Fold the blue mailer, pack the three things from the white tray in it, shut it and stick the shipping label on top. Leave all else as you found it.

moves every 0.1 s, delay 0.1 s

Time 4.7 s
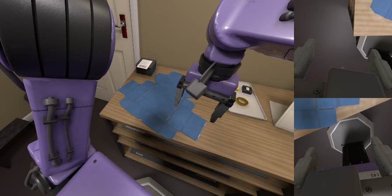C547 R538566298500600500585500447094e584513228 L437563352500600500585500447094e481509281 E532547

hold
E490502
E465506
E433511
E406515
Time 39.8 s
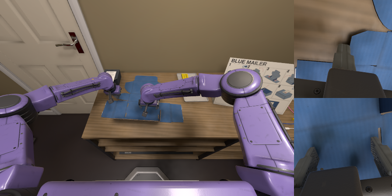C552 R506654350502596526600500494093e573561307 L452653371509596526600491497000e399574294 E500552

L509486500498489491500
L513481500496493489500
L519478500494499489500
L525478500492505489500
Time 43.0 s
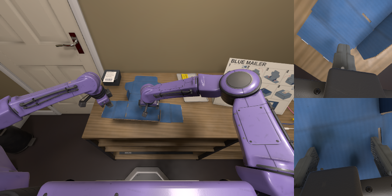C552 R506654350502596527600500494093e573561307 L450633337512598515543508410000e382572276 E500552

L512506445510535515500
L513515450509532514500
L509535470506522510500
L505549493503512505500
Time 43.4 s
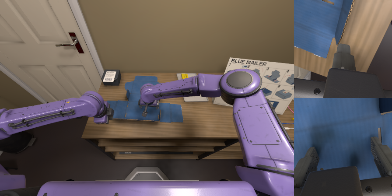C552 R506654351502596527600500494093e573561307 L454636317503597525500525403000e377573269 E500552

L503545514
L502528526e509513514
L497511530e507507510
L493503529
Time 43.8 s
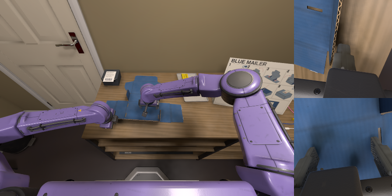C552 R506654350502596526600500494093e573561307 L455650322502597526493526404000e380577273 E500552

L498498529
L508495530
L520493526500501497500
L528493522500501494500
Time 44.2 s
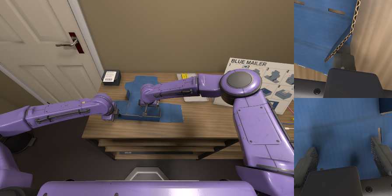C552 R506654350502596527600500494093e573561307 L456649332502597526493526404000e383578277 E500552

L530493519499502492500
L530493517499502492500e513503515
L530497507499502491500e508506509
L531503493499502490500
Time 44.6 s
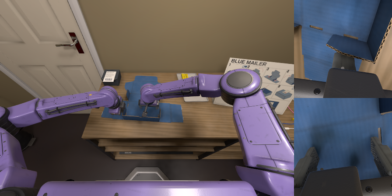C552 R506654350502596527600500494093e573561307 L467646338511596525493526404000e388577284 E500552

L527507482500503489500
L522510477500503490500
L512508483500502493500
hold
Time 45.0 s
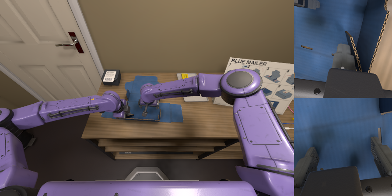C552 R506654350502596527600500494093e573561307 L476648332524594524493526404000e389580284 E500552

L501502499
L501501501499500500500
hold
L500501502
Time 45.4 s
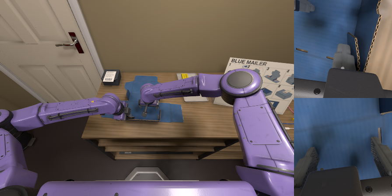C552 R506654350502596526600500494093e573561307 L477649331526594524494526404000e388581283 E500552

hold
hold
L475498508500499502500
L453495516500499505519e482496478
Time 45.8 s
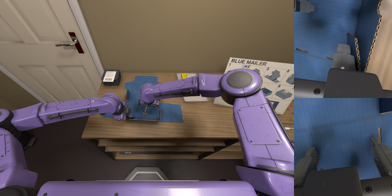C552 R506654350502596526600500494093e573561307 L476649331526594524493526404000e388581283 E500552

L445493530499498507500
L455495542497498509535
L476497556495498510500
L493499564493499510534e538497542
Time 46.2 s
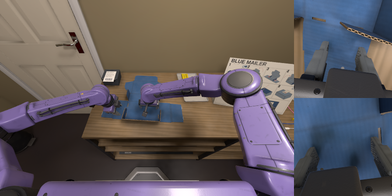C552 R507654351502596527600500494093e573561307 L459646342517596522493524403051e384578279 E500552

L504500568492499510500e551500548
L510501565492498510513e559501546
L526502550492498508500
L540502531491499506500
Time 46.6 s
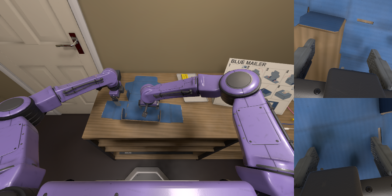C552 R506655350502596527600500494093e573561307 L459647366504599512493512401094e400579295 E500552

L534497508493500503500
L517492491495500502500
L502485482495500501500
L498481480493500500500e491491497
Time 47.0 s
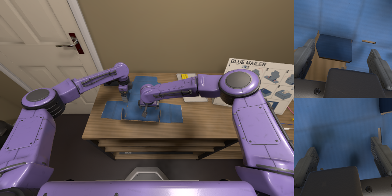C552 R506655350502596526600500494093e572561307 L469645368500600503493503400094e416577303 E500552

L500483477490500500500e493492498
Re499506501 L500485474489500501500e494492497
Re499505501 L498489471489500501500e494492497
L498493468489500501500e493493497
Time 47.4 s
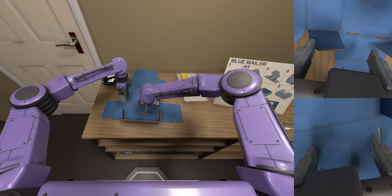C552 R506654350501596526600500494092e573561307 L469636360500600494493494400094e413573302 E500552

L498500468491500501500e488496494
L498505468e486499493
L498511469495500500500
L497516472
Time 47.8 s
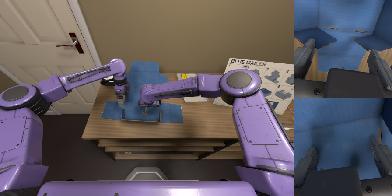C552 R506655350501596527600500494092e573561307 L468634349499599488494488401094e408570300 E500552

L498518481500500500500
L498518491502500500500
L499516499501500500500
L499515504498500500497
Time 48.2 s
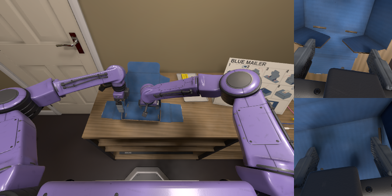C552 R506654351501596527600500494092e573561308 L468636343500600493493493400093e403570297 E500552

L500515506
L500516507496500500500
L500518507498500500500
L500520507499500500500
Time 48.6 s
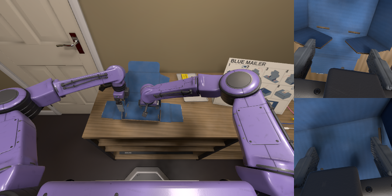C552 R506654351502596528600500494092e573561308 L468636345500600495493495400093e403570298 E500552

L500521506500501500500
L499521505499501500497
L499520503498501500500
L499520502496501501497
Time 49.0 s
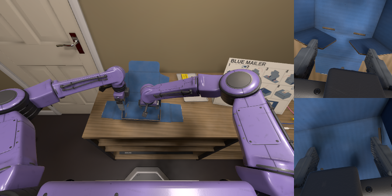C552 R506654351501596528600500494092e573561308 L468636347500600502494502400085e402571297 E500552

hold
L500519500495500500497
hold
L499519501496500500497
